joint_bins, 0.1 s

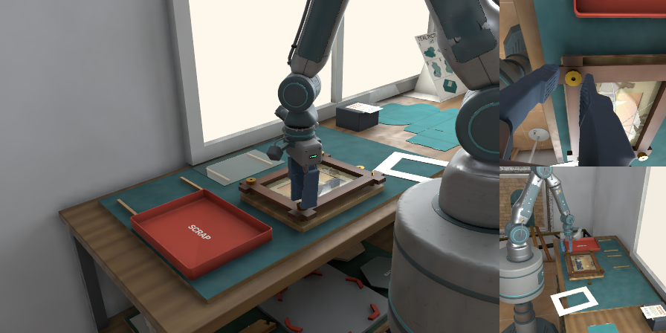R joints -35 22 138 -9 18 138, 339 200 88, 6 -2 -100, 99 -9 6, 34. Torso joints 227. Base. Camera -416 672 557, 83 -39 -40, -45 -89 -6

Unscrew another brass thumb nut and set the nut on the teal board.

128 131 128 126 125 130 89 128 128 128 128
